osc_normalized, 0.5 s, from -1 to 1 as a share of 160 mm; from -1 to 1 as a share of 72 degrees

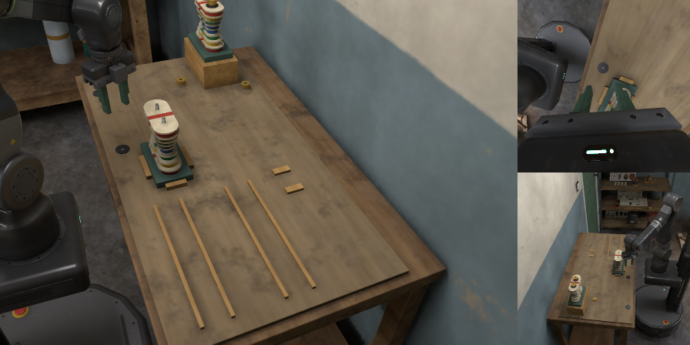R 311 180 155, 0 0 -100, 88 48 0, 42. Camera 250 -843 823, 29 69 -67, 93 -36 4

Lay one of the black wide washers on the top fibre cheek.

[-0.020, 0.021, -0.536, -0.005, -0.001, 0.015, 0.24]
